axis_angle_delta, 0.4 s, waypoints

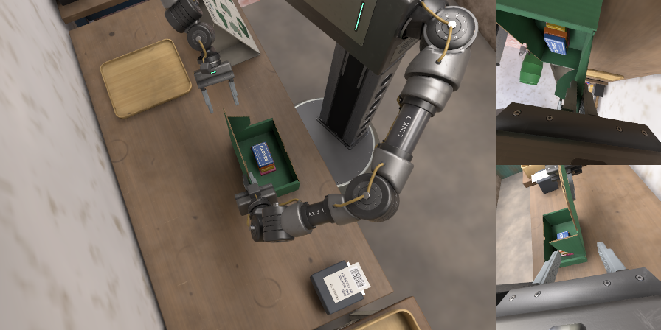R 432 -121 226, 29 67 -68, 92 -40 -1, 69. L 521 86 162, -35 -79 -50, 92 -40 0, 8. Base. Camera 726 422 1325, -19 -30 -94, -74 66 -6

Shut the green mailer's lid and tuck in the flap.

right position: 4.6 -0.6 7.4; rotation: -0.92 0.39 0.01 26.9
left position: 0.1 0.1 -0.1; rotation: 0.68 -0.16 0.72 0.2; gripper: 0.4
base: 0.0 0.0 0.0
